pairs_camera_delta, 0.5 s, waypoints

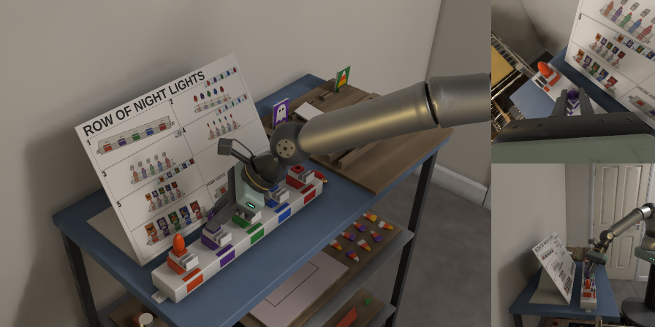R -62 107 1088, -64 63 44, -5 -60 79, 21. Base. Camera 1703, 0 -80 -61

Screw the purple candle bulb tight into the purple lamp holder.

position x=+0 y=+0 z=+1 rotation rx=-0.1 ry=+3.9 rz=+2.9 grip=-4 | base forward=+0 left=+0 turn_left=+0.0
